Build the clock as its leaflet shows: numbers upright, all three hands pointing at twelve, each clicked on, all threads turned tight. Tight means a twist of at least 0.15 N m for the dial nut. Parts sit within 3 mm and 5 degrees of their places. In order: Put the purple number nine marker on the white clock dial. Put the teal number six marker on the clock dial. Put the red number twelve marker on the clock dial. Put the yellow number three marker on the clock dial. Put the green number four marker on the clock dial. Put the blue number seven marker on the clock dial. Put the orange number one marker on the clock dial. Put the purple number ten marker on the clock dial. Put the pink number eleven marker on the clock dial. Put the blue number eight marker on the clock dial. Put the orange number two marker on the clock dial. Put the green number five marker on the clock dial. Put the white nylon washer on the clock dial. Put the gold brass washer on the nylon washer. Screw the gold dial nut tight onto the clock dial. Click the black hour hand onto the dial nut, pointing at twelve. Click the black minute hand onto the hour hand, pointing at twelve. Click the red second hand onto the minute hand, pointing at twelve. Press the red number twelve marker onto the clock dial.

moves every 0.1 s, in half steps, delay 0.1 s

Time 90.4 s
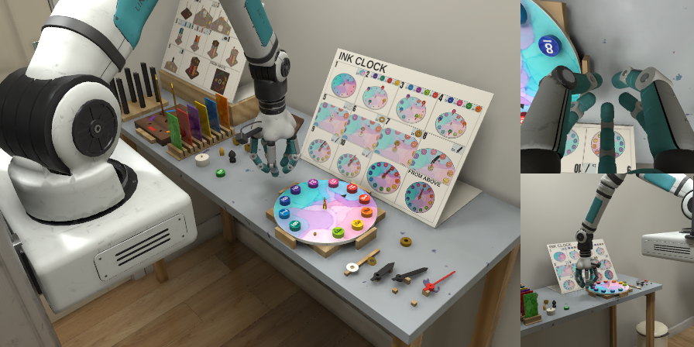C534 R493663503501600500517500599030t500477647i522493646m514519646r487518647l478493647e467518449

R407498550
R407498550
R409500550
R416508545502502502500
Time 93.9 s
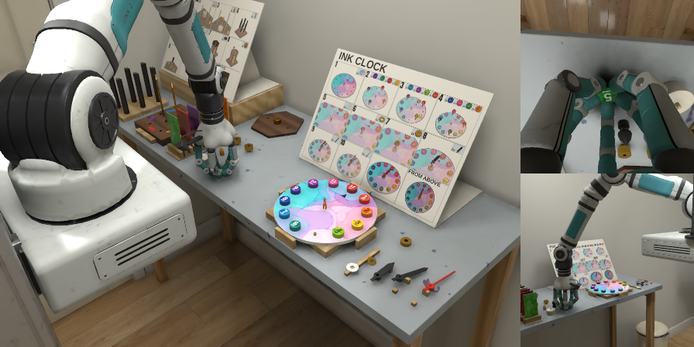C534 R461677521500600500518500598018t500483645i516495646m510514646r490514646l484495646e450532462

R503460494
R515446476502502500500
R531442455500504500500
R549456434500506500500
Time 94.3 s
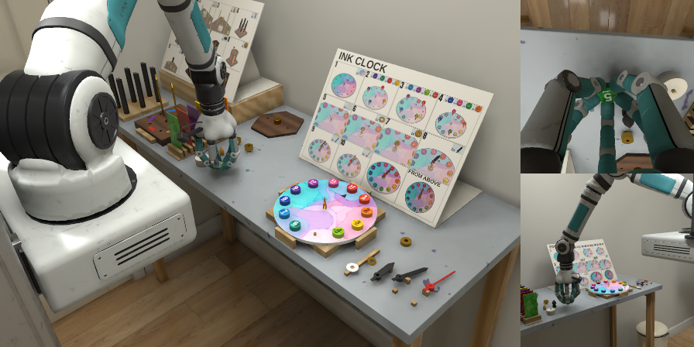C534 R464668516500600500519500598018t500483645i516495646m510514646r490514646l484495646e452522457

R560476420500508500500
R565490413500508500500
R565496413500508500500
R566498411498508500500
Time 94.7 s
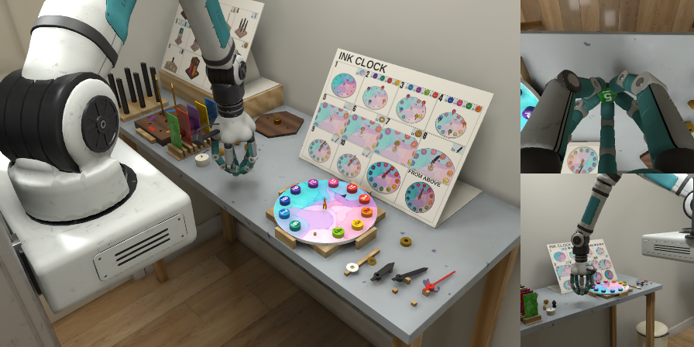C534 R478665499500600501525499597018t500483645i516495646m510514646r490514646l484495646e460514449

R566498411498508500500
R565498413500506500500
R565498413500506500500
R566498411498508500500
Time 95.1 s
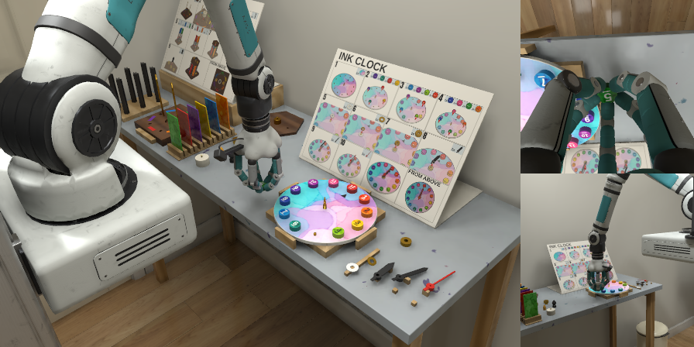C534 R493665480500600501530499595018t500483645i516495646m510514646r490514646l484495646e470510441

R566498411498508498500
R566498411500508498500
R565498415500508500500
R560502420498506500500
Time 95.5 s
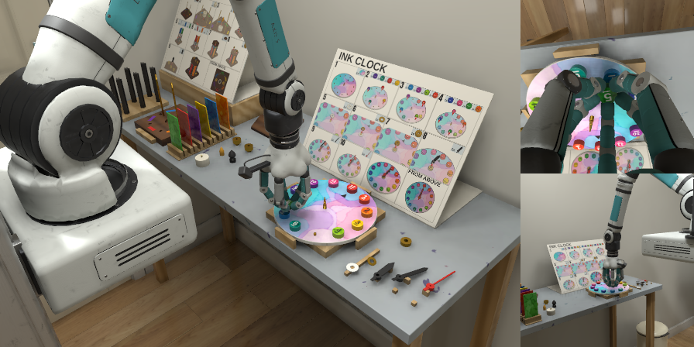C534 R507665461500600501536499593018t500483645i516495646m510514646r490514646l484495646e480508431

R552508428498506500500
R539516446500506500500
R525520464500506498500
R512514482t500523485i468511474
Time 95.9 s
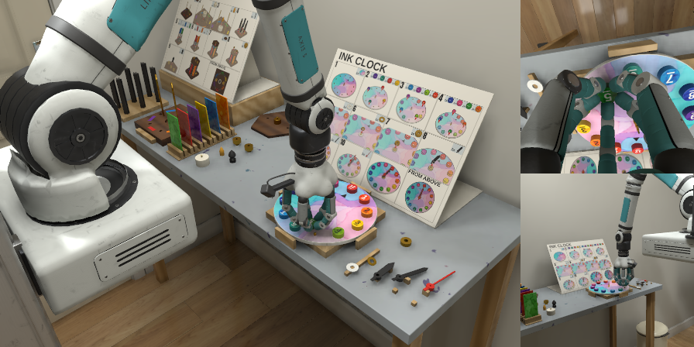C534 R516668449500600501540499592018t500483645i516495646m510514646r490514646l484495646e488510425

hold
R500498498
hold
hold
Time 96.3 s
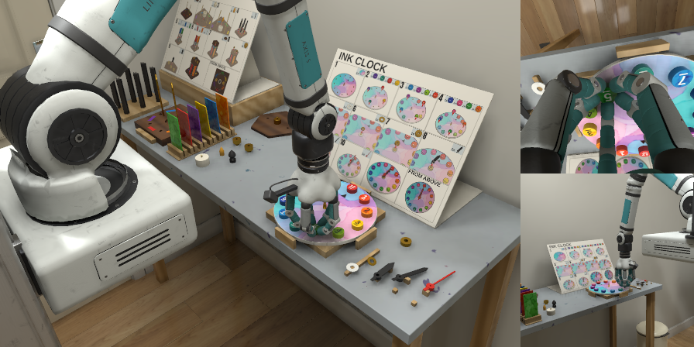C534 R516669449500600500540500592018t500483646i517495646m510514646r490514646l484495646e488511425

R500500498
R500504498498498500500
R498510498
R498512498500500500500
R500514498
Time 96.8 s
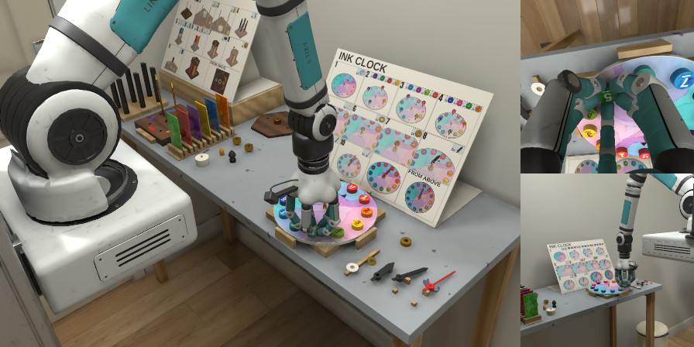C534 R516670449500600499539500592018t500483646i517495646m510514646r490514646l484495646e489512427

R500514498
R498514498
R498516498
R498516498
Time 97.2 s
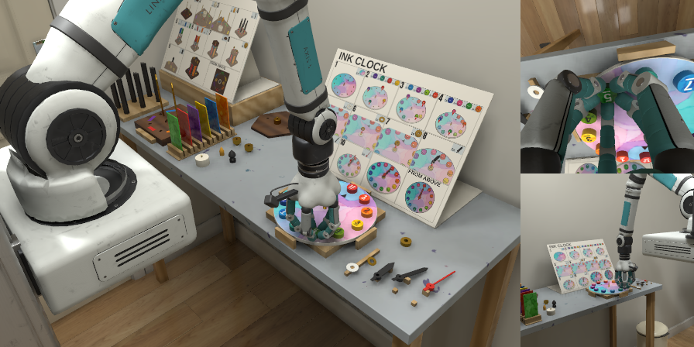C534 R517672449501600500540500592018t500483646i516495645m510514645r490514646l484495646e490513427

hold
hold
R498506498t500513493i482505489m489485489r511485489l518506489
R498496498t500501500i499500500m500499500r500499500l501500500
R498494498t500499500i501500500m501500500r500501500l499500500
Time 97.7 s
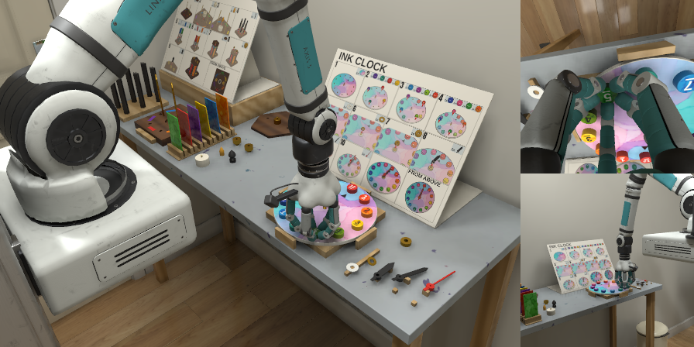C534 R517671449500600500540500592020t500482646i517495646m510514646r490514646l483494646e489513427

R499494496
R499484496t500500499i500500499m500500499r500500499l500500499
R498472498t500499499i500500499m500500499r500500499l500500499
R498464498t500497499i502499499m501502499r499501499l498499499
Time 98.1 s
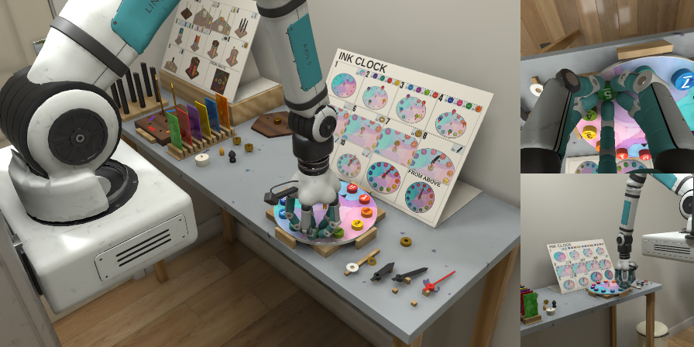C534 R516668449500600500540500592022t500481646i518495646m511515646r489515646l482494646e488511426

R500466498t500497500i503499500m502503500r498503500l496499500
R500480498t500497501i503498501m502503501r497503501l496499501
Rt500498501i503499501
Ri502499501
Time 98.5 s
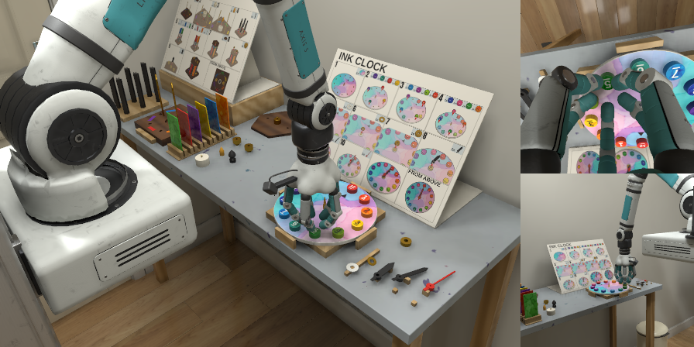C534 R516664449500600500540500592029t500478646i521493646m513518646r487518646l479493646e486507424

hold
hold
Rt500508500i500500502m500501502r500501502l499501502
Rt500524497i504501506m499500504r502500504l500503504
Rt500539490i502503508m500501507r501502507l498504507
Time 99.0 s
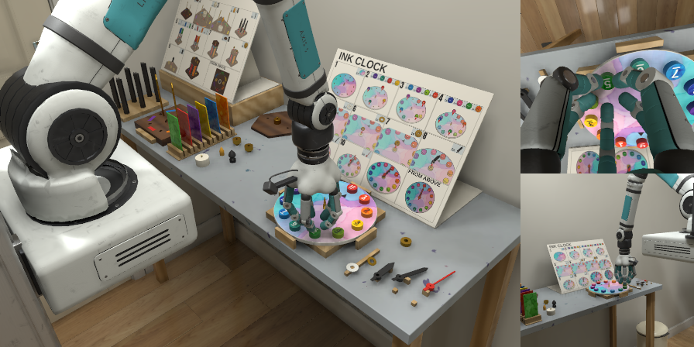C534 R516664449500600500540500592026t500485647i523493649m514519648r486519648l477494648e486507424

Rt500540484i502503507m500500506r502501506l498505506
Rt500527486i498503502m500501504r501502504l498503504
Ri496502500m499499501r502499501l502503501
Rt500503498i499501500l501501501
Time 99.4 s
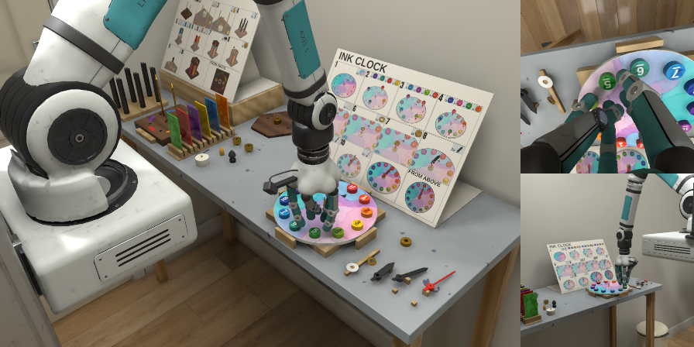C534 R516664449500600500540500592033t500524632i524496655m514521655r487522655l474498655e486507424

Rt500497503i498500498m498498498r501497497l503500497
Rt500489508i496499486m498496486r501496486l505498486
Rt500485510i497497467m500499468r499498468l503495467
Rt500482511i503496461m502502459r495504460l498494459
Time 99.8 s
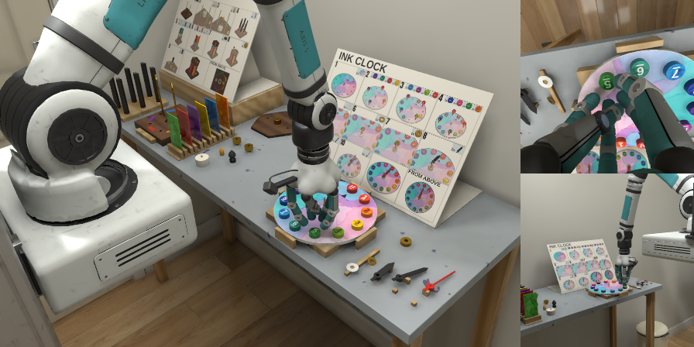C534 R516664449500600500540500592021t500519636i516497642m511514642r489515643l484498642e486507424

Rt500486509i508495470m504507469r496507467l492494470
Rt500489507
Rt500493504i505498496m503505496
Ri503499497m502503497r499501497l496499497
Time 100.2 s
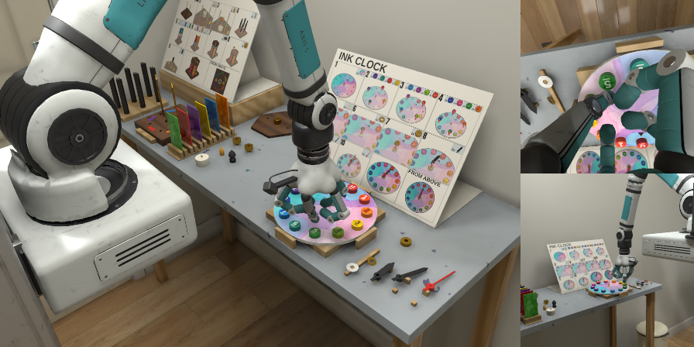C534 R516664449500600500540500592021t500505644i524492612m515520611r485521610l476492612e486507424

R501498496i502500496m501502497l498499497
R512498490r499500499
R528498481
R544498470497506495500
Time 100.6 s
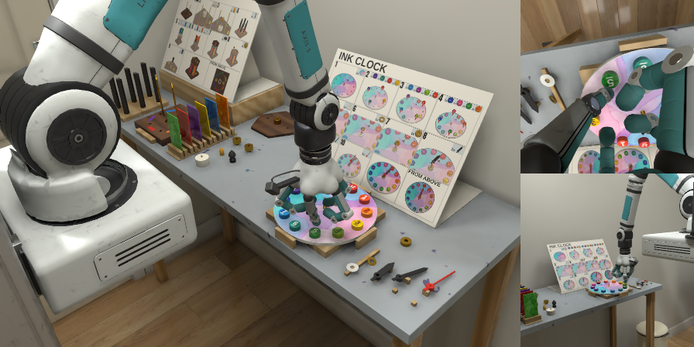C534 R519664447500600500540500592020t500500647i526492608m516522609r484521608l475491609e487508422

R558500462494512491500
R567500458492516488500
R571502456491520484500
R569506460489522482500
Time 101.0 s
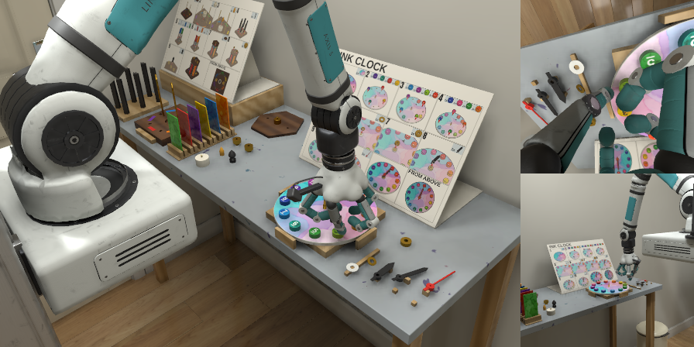C534 R534664439508599494550501587021t500500647i526492608m516522609r484521608l475491609e492510419

R558512464489522482500
R539520475491518482500
R523524484493514484500
R509516494496508491500
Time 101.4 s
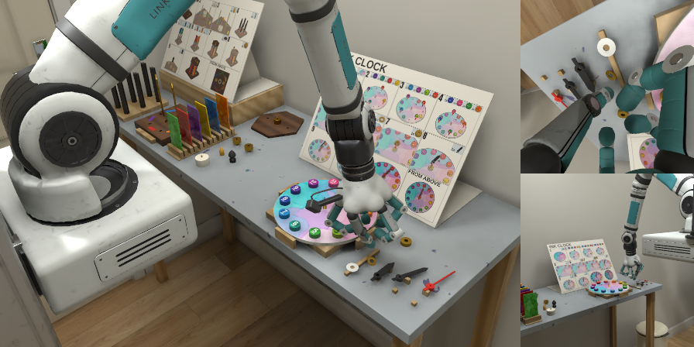C534 R543669433518597485562500579021t500500647i526492608m516522609r484522608l474491609e496515420

hold
hold
hold
R500498498
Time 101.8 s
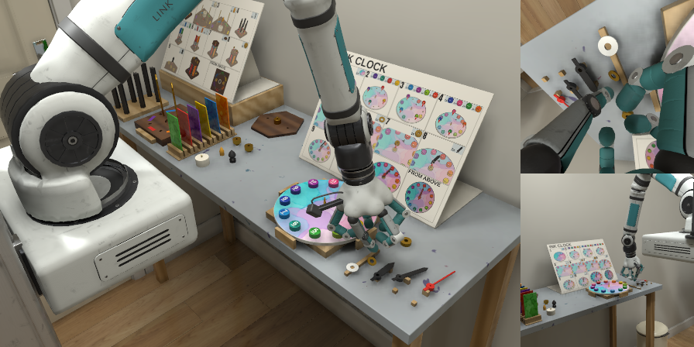C534 R544669433519597484562500578021t500500647i526492608m516522609r484522608l474491609e496515420

R503500496500502502500
R505500495498512510500
R507498495499522518500
R507498497498528522500
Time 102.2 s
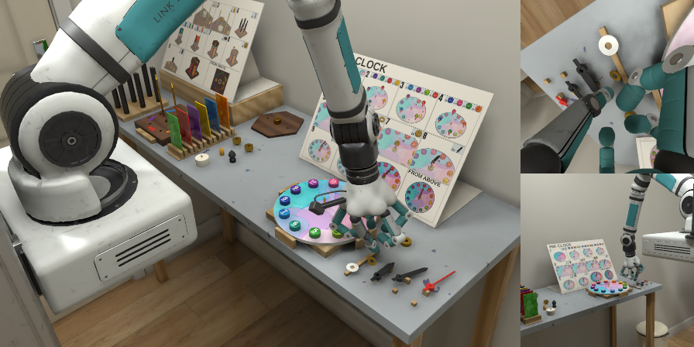C534 R545669432511598482569505572021t500500647i526492608m516522609r484522608l475491609e498517420

R504500499498528522500
R500500500497518514500
R498500498499506506500
hold
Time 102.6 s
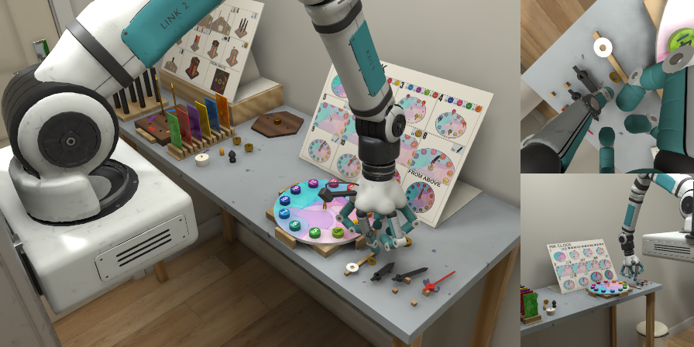C534 R545670432498598480577514562021t500500647i526492608m516522609r484522608l475491609e501520419

hold
R500512500
R500526500
R500532500
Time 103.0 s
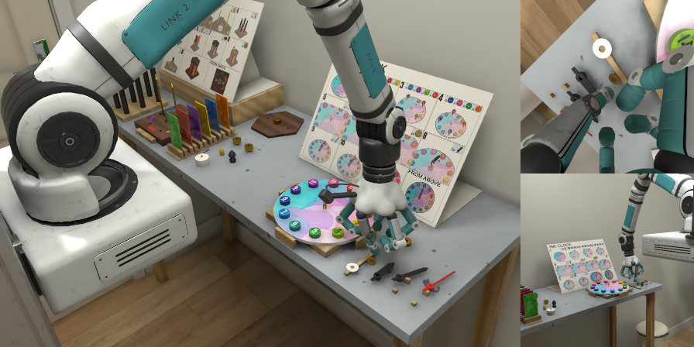C534 R545672432498598480577514562021t500500647i526492608m516522609r484522608l475491609e502523420

R500528498
R498522498
R498514498
Rt500499500
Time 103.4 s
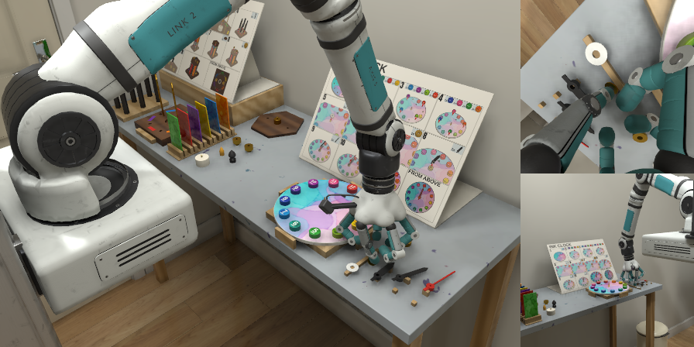C534 R545677432498598480577514562021t500501647i526492608m516522609r484522608l475491609e504526421

hold
hold
R508504501
R516502503
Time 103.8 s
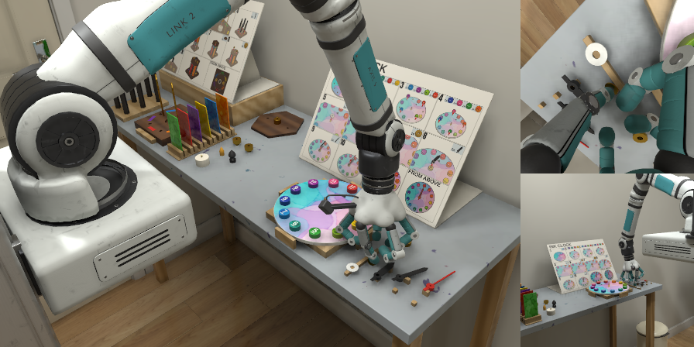C534 R545677433498598480577514563021t500500647i526492608m516522609r484522608l475491609e504527421

R526502505
R529500508
R533500508
R533500508
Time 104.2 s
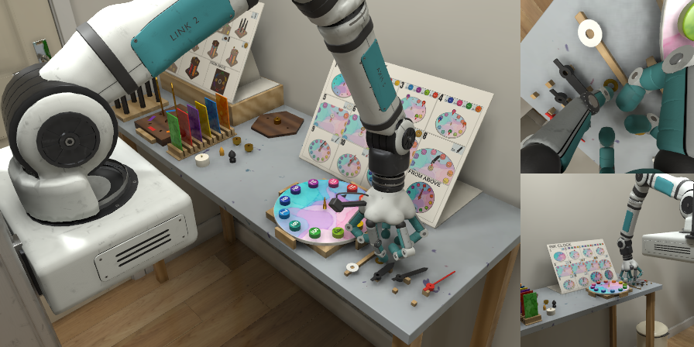C534 R552677434498598480577514562021t500500647i526492608m516522609r484522608l475491609e506530421

R531500506
R528500505
R520500504
R512500502
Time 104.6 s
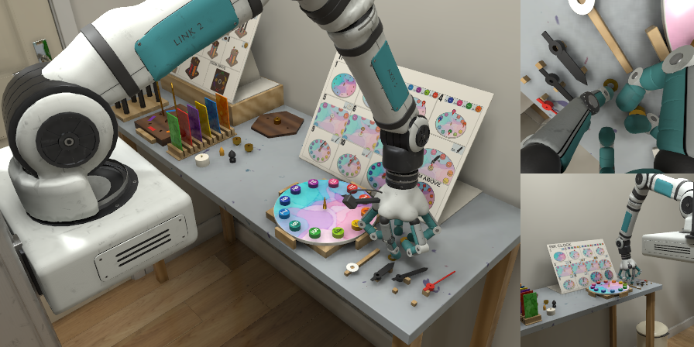C534 R557677436498598480577515562021t500500647i526492608m516522609r484522608l475491609e507533421

R504498501
R500494498
R498486498t500501500
R498478498
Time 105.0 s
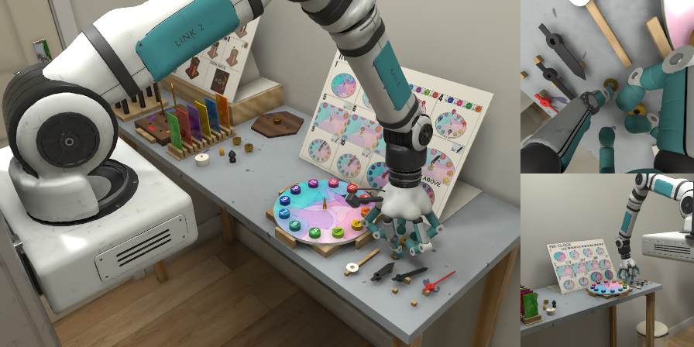C534 R558676436498598480577514563021t500500647i526492608m516522609r484522608l475491609e507532420

R498482500
hold
hold
R500500498t500499500
R500498498
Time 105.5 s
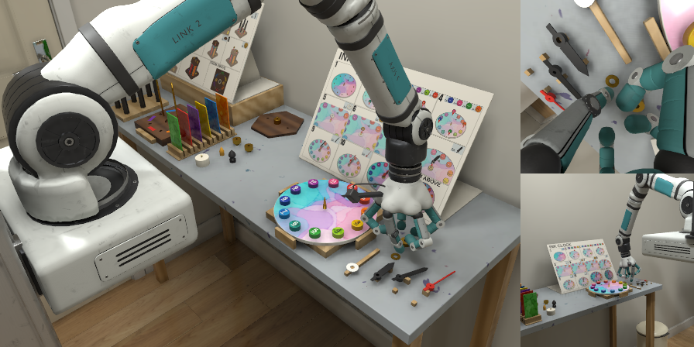C534 R558674436498598480577514563021t500500647i526492608m516522609r484522608l475491609e506530420

R498488498
R498478498502500498500
R498466498513500498500
R499458496521500498500
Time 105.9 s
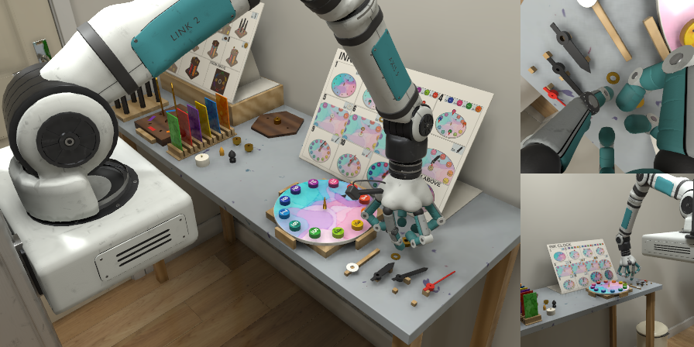C534 R558670436499599484577511563021t500500647i526492608m516522609r484522608l475491609e505526418

R499460494527500499500
R499470496525500499500
R500484498516500499500
hold
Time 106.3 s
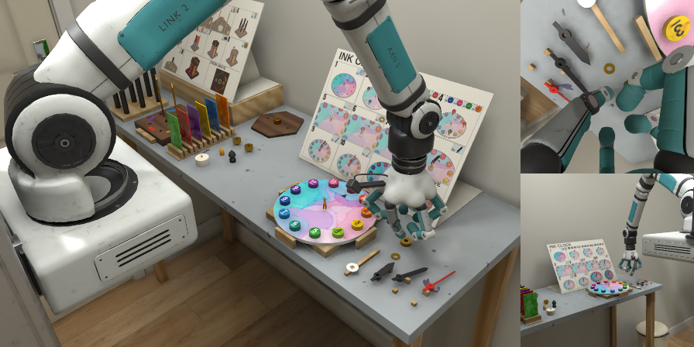C534 R558664436500600500577500564021t500500647i526492608m516522609r484522608l475491609e503519412

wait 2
R498498498
hold
Rt500496502i502499505m500500504r500501504l498500504
Rt500475508i516494524m505507521r495508521l484495524
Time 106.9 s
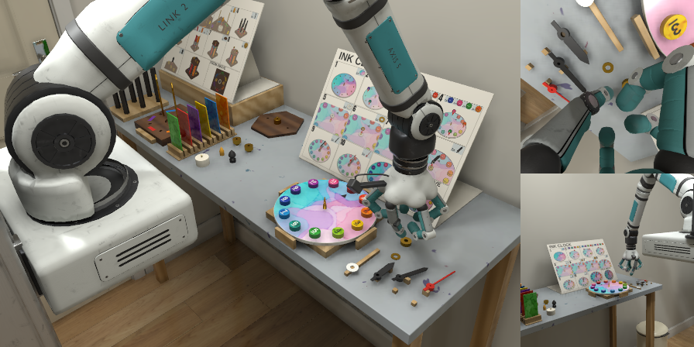C534 R558664436500600500577500564021t500499647i526492609m516522609r484522609l474491609e503519412

Rt500442509i547484536m520527537r481527537l453485536
Rt500428502i577475520m530540534r470541534l423475520
Rt500439494m532543518r468544518
Rt500465492i543486489l458486489
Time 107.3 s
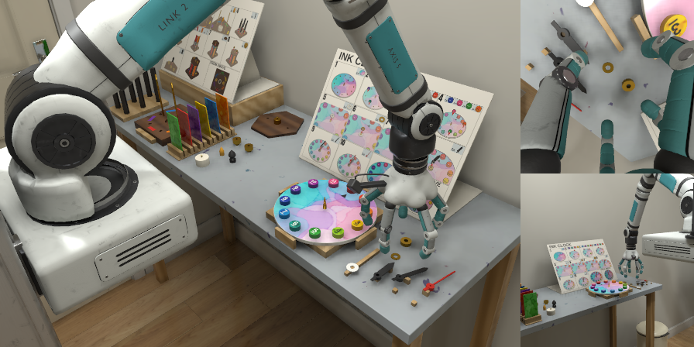C534 R558664436500600500577500564128t500430654i592470642m543558648r457559648l408470642e503519412

Rt500481493i517494490l483494490
Rt500490496i508497494m503505499
Ri506498495l495499496
Rt500497499l496499497
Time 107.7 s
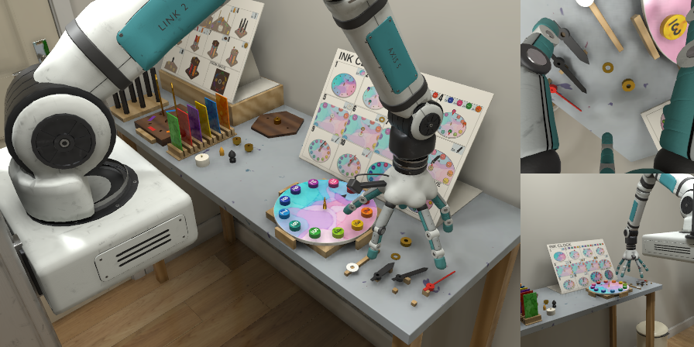C534 R558664436500600500577500564158t500410647i610464631m553572647r448572646l391464632e503519412

Rt500507500m499498500r501498500l496499497
R496494497t500511500m497495500r504495500
R491490496500496500500t500513500m495493500r505493500
R483490493500486500500t500510500m494492500r506492500
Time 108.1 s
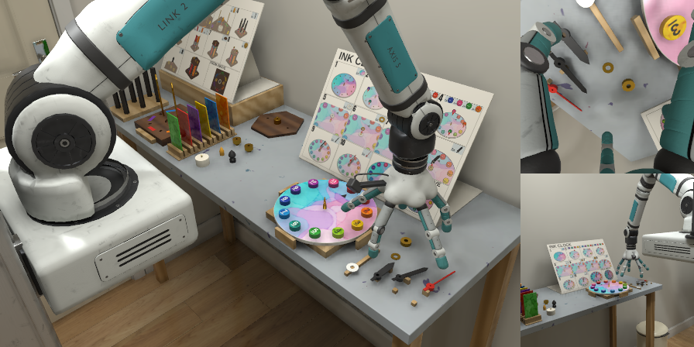C534 R557663436500600500576500565149t500420647i613463629m550568647r451568647l387463629e503518412

R475494491500474500500t500507500m494492500r506491500
R469496490500464500500t500505500m494492500r507491500
R468496488500456500500t500504500m494492500r507491500
R468496488500454500500t500504500m494492500r507491500
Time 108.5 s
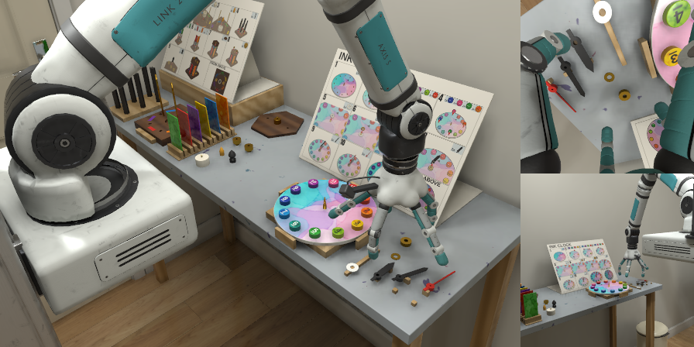C534 R551662434500600500557500582127t500428647i613463629m543558647r459557647l387463629e500514411

R468498488500454500500t500506500m494491500r507490500
R468498488500454500500t500507500m494491500r507490500
R468498488500454500500t500508500m493491500r507490500
R468498488500454500500t500508500m493491500r507491500
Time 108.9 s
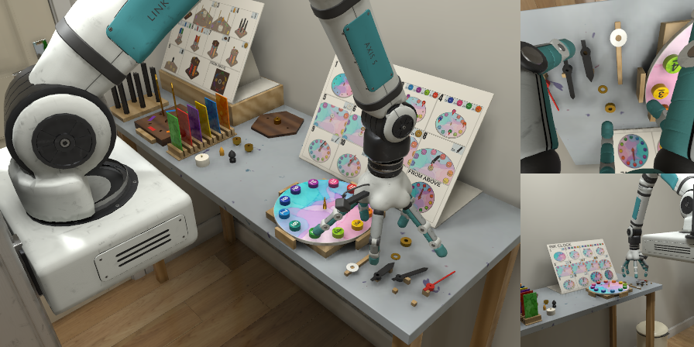C534 R545662432500600500525500597105t500436647i613463629m536548647r467546647l387463629e498511411

R467498490500454500500t500508500m493491500r507490500
R467498490500454500500t500508500m493491500r507490500
R468498488500454500500t500508500m493490500r507490500
R472498489500452500500t500509500m493490500r507490500
